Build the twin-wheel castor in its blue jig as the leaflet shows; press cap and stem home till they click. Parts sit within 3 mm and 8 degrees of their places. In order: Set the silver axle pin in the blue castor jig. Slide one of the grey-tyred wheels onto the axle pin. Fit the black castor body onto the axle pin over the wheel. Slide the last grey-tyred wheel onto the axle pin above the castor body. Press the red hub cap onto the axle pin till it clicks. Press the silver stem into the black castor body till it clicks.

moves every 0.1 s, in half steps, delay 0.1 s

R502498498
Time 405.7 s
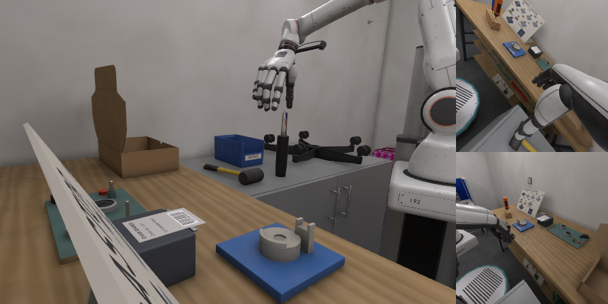C512 R545511496501600500448500415136t521485675i530648677m506649678r482650673l460647646e626424452

Ri499500500m500497500
Ri497500500m500473498r500485502l500497502
Ri494500500m501438479r501441491l502469509
Ri493500499m502425446r502417458l509424494
Rm503449441r503434425l510416453
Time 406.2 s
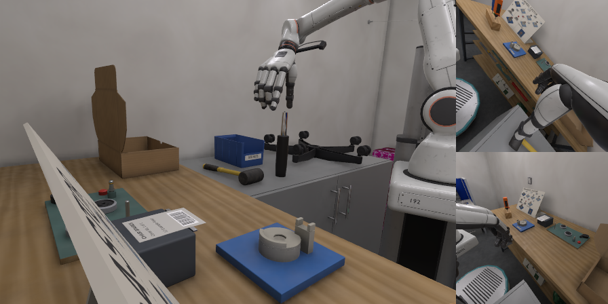C512 R545511495501600499448500415116t521484675i525648677m506596664r483603669l462623654e626424452

Rm502480460r501474440l505452435
Rm501496486r501495474l502489452
Rm500499491r501500497l500501485
Ri500501500r501500495l501501494
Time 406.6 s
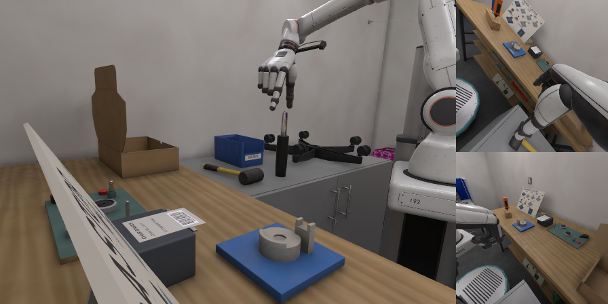C512 R545511496501600499448500415097t521484675i522643678m509562612r485557600l469555589e626423452

R497500495502500500500t500506501i500496500
R494502489504500497500t500511501i500490500
R480504471509498494500t500514501i500488500
R464506450514498489500t500513500i500489500r500500499
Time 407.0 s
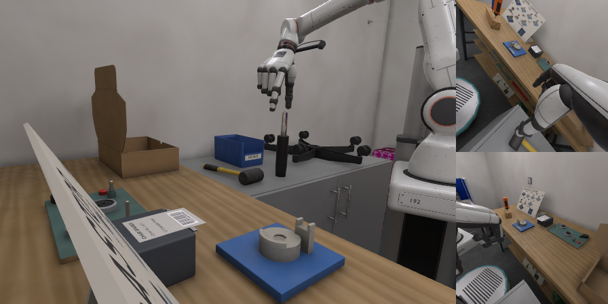C512 R544512494502600501448502415083t522493676i522635678m509562606r486557595l470556585e626423452

R448508431520496486500t500513500i500488500
R437510417524496487500t500512500i500489500
R434512411525496491500t500512500i500489500
R433512407524496495500t500511500i500489500
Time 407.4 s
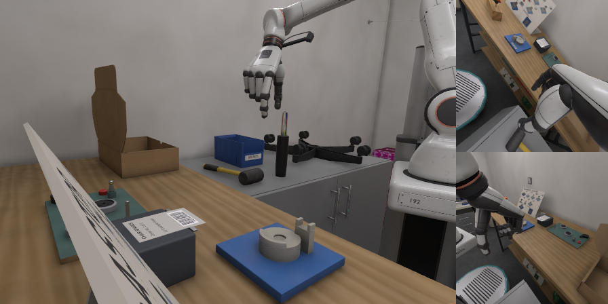C512 R532514480513598517451521415059t522510677i522620678m509562606r486557594l470556585e623423447

R433512409522498500500t500510500i500488500
R434512411521500504500t500510500i500488500
R433512409518500507500t500510500i500495500
R435512411516502509500t500510500i500495500
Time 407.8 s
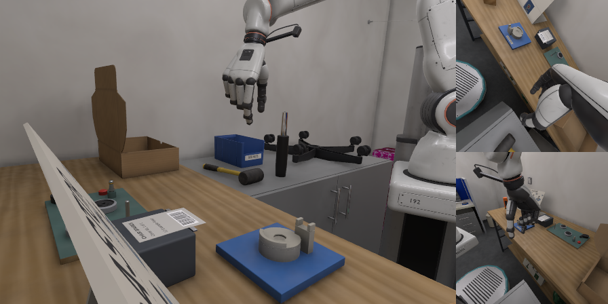C512 R518517462515593534453537420038t522524677i522605678m509561606r486557594l470556585e618424442

R435514411515504513500t500500499i500496500m500500499r500500499l500500499
R438514412513504516500t500504499i500489498m500500496r500500497l500500497
R438514414511504516500t500499500i499499499m500501500r499500500l500499500
R436514415510506518500t500506500i500497499m500501500r500500499l501500500
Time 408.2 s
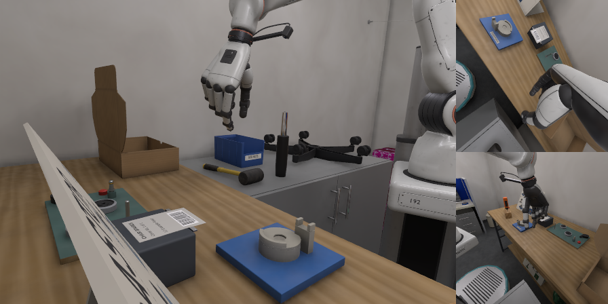C512 R504520443510589544448542426028t522530676i522597677m509561603r486557592l470556583e612425436

R436516415508506519500t500501501i499504501m500500502r500500501l500500502
R437514417504506522500t500502500i500498500l500500501
R437514419502508522500t500507499i500493499m500500497r500501497l500500498
R439514416498508523500t499500500i500501500m500500501r500500501l501500500
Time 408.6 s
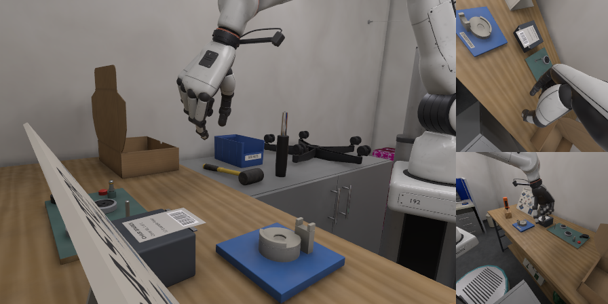C512 R489524425502587549438539432026t522532676i522599678m509561605r486557593l469555585e605428430

R437518417496508523500t500498501
R437518419495508525500t500496501r500500502
R437518421492508524500
R439518420491508524500
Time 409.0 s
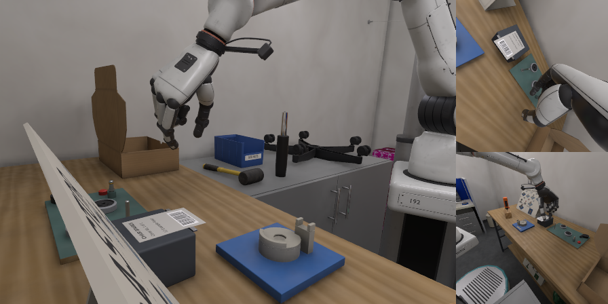C512 R475528407492588547428528436028t521532677i522600678m509561606r486557594l470555585e599432424

R437522421489508525500
R440526422486508523500
R444530432484508522500
R452534444483506520500
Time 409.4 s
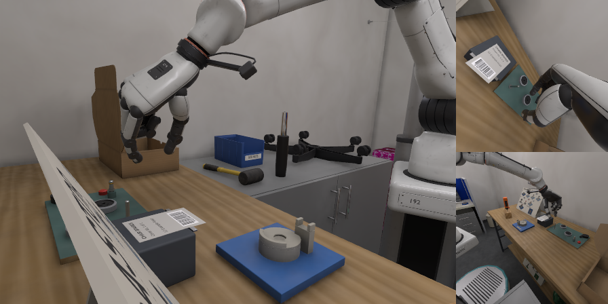C512 R461533389482590541421512440028t521532677i522601678m509561606r486557594l470555585e591438417

R468530463489504514500
R484526481492502510500
R495518493
R500510502499500504500
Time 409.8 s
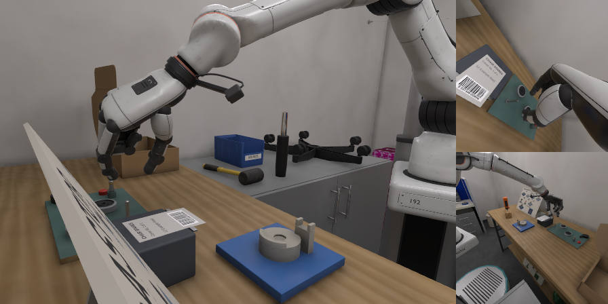C512 R454540380477591535418501442028t521532677i522601678m509561606r486557594l470555585e586443414

hold
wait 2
R502498502
hold
R502498502
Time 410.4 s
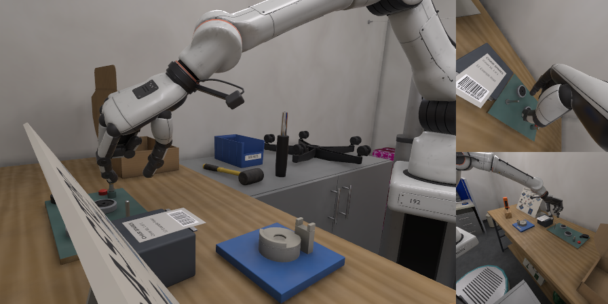C512 R454541381476591535418500442028t521532677i522601678m509561606r486557594l470555585e586444414

hold
R505496503
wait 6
R504496499
R507496495 B499498500
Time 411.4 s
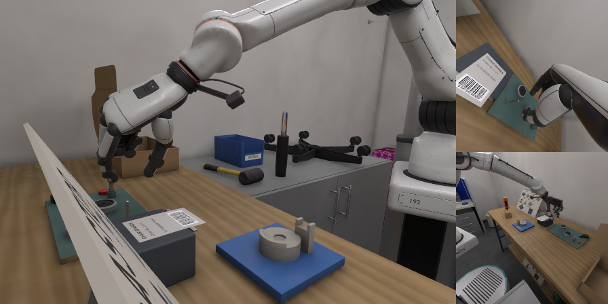C512 R454541381476591535418500442028t521532677i522601678m509561606r486557594l470555585e586443414

R511496492 B498495500
R512498489 B497492500
R513498485 B496490500
R515498483 B496488500
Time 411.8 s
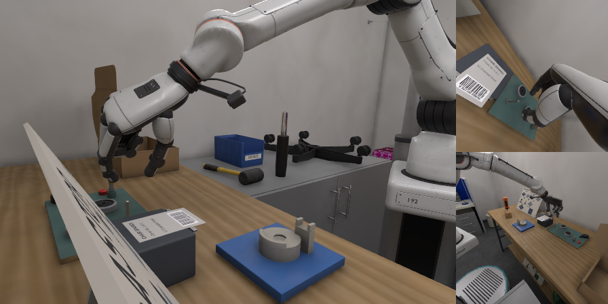C512 R455541381475590535419500442028t521532677i522601678m509561606r486557594l470555585e586443415

R518496480 B495487500
R520498478 B495487500
R522498477 B495486500
R520498478 B495486500
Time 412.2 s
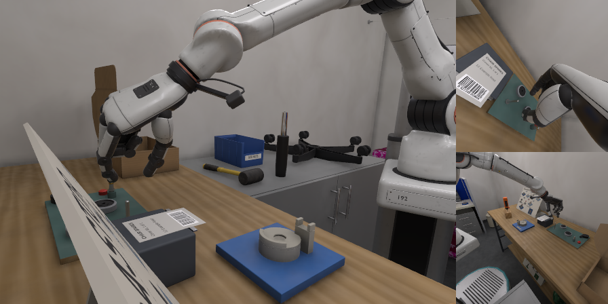C512 R454541381475591535418500442028t521532677i522601678m509561606r486557594l470555585e584442418

R517498480 B495487500
R517496480 B495489500
R515496485 B496490500
R512498489 B497493500
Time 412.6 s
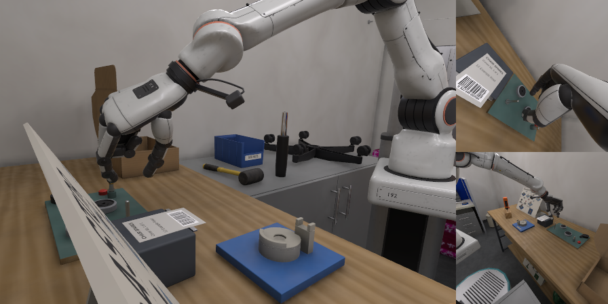C512 R454541381475590535419500442028t521532677i522601678m509561606r486557594l470555585e582441421

R509498492 B498495500
hold
hold
hold
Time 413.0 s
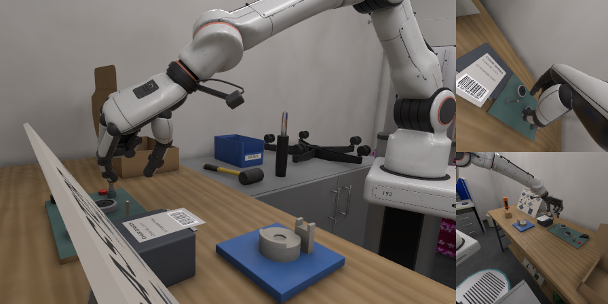C512 R454541381476591535419500442028t521532677i522601678m509561606r486557594l470555585e581440422

hold
hold
R500500500t500506500i499497500
R496502499t500507500
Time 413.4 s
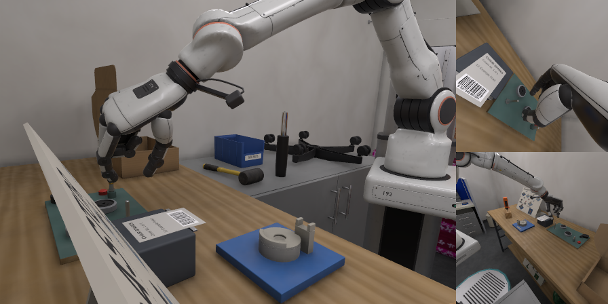C512 R454541381476591535419500442028t521532677i522600678m509561606r486557594l470555585e581441422

R492508500t500507500i500496500
R490516500t500505500i500496500
R494524499t500505500i500496500
R498528500t500505500i500496500
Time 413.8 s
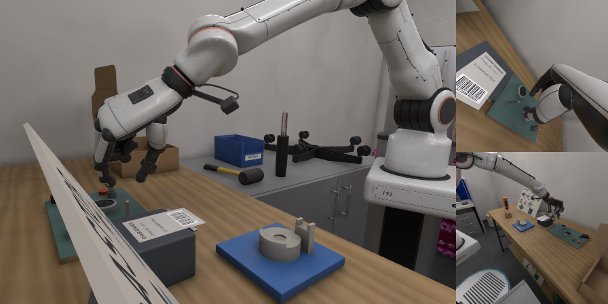C512 R452544381476591535418501442017t522541677i522596678m509561605r486557594l470555585e579442422

R502528502t500505500i500495500
R502532502t500505500i500495500
R502532500t500505500i500495500
R502528500t500505500i500495500
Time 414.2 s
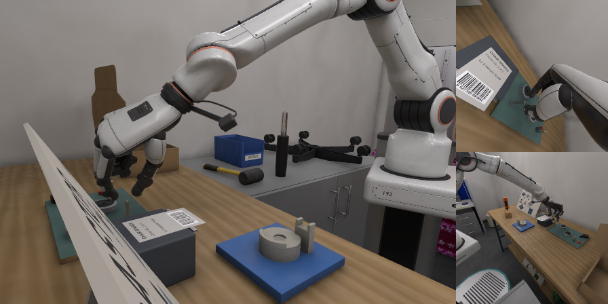C512 R452551381476591535418501442008t522547677i522591678m509561606r486557594l470555585e577445421

R502524500t499505500i500495500
R502520502t499505500i500495500
R502512502t500505500i501495500
Rt500505500i500495500
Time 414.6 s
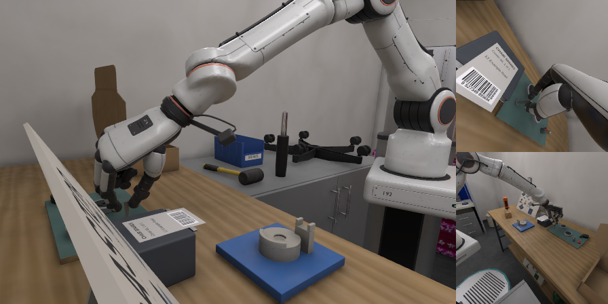C512 R452557381476591535418501442000t521553677i522585678m509561606r486557594l470555585e575447420

Rt500505500i500495500
R502498502t500501499i500498499
Rt501505498i501495498m500500499r500500499l500500499
Rt501509497i501492497m500500496r500500496l500500496
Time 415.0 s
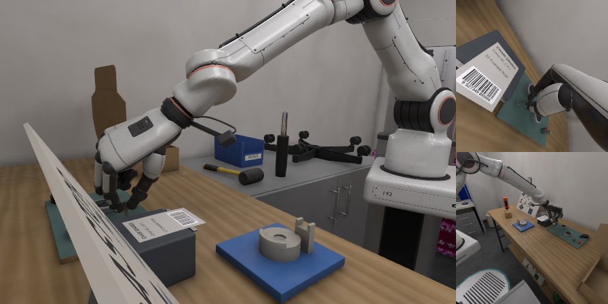C512 R452557381476591535419500442000t521555677i523582678m509562606r486557594l470555585e575447420

Rt501511496i501491497m500499495r500500496l501500496
Rm500500495r500500496l501501496
Ri502490497m500500495r500500496l501501496
Rm500500496r500500496
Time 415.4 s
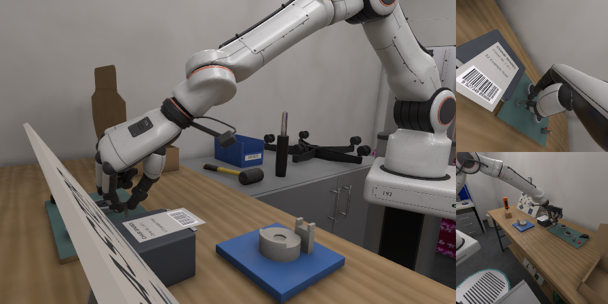C512 R452557381476591535419500442000t521557676i523581678m509562600r486557589l470556580e575447420

Rm500500496r500501496l500501497
Rt501510497i501491497m500500496r500501496l500501497
R502498500498502500500m500500496r500501496l500501497
R504494499m500500496r499501497l500501497
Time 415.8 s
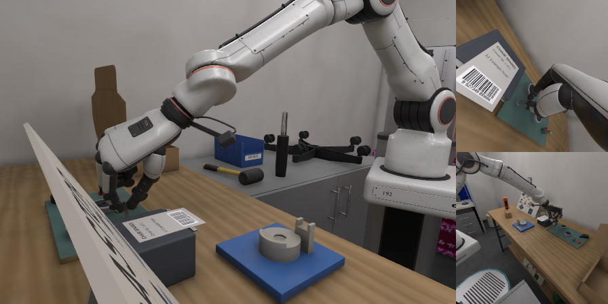C512 R452557381476591535418500442000t521557676i523581678m509562595r486558583l470558575e575447420

R504490499m500501496r499501498
R504476499501498504500m500501497r499502498l500501498
R506458499501494506500
R514434499500490512500m500501498r500502499
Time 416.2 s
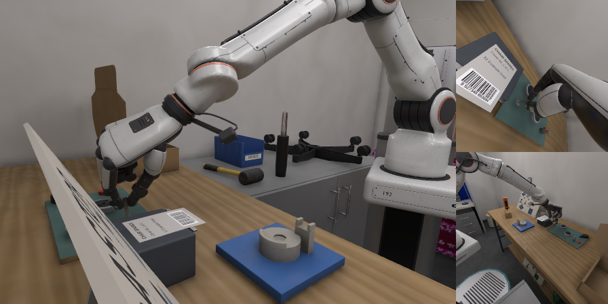C512 R452554380474590534419499442000t521557676i523581678m509563590r486559580l469559572e576446420

R524418499499484516500
R542410494500476520500
R557418491502472518500
R573434486501470514500
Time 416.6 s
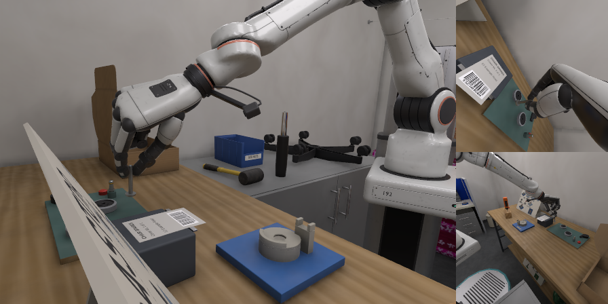C512 R457536379458586529429489430000t521557676i523581678m509564589r486561580l469559572e587436425

R580450484502472510500
R571472486501476506500
R553490491500484502500
R540506494500488500500
